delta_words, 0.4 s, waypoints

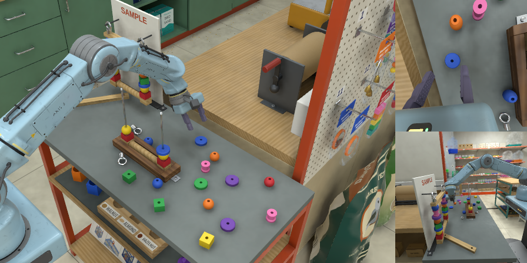R -7 885 1066, 36 87 -34, -69 1 -72, 54. Camera 963, 1 65 76, 100 -2 0

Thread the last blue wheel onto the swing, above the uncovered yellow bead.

R right 13 down 49 near 8 ccw 6
